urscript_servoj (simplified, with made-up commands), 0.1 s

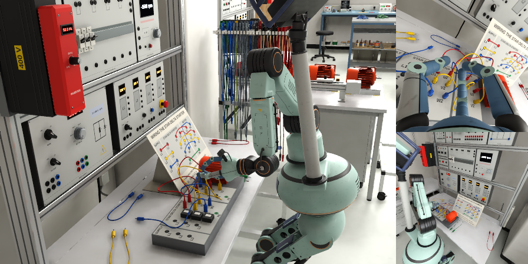R joints -75 35 135 -98 82 -97, 281 306 198, 95 -10 -28, -11 -99 -3, 19, tips 0 -34 146, 7 4 147, -8 5 147. Torso joints 219. Base. Camera -184 1589 881, 33 -87 -36, -94 -34 -3
servoj([-1.3133, 0.6115, 2.3598, -1.7069, 1.4360, -1.6959])
rq_move(222)
set_thumb([0.000, -0.034, 0.146])
set_index([0.007, 0.004, 0.147])
set_middle([-0.008, 0.005, 0.147])
set_torso([0.219])
set_base([0.000, 0.000, 0.0000])

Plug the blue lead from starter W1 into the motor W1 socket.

servoj([-1.2852, 0.5237, 2.2695, -1.6259, 1.4139, -1.5725])
set_index([0.007, 0.004, 0.146])
set_base([0.000, 0.000, -0.0001])
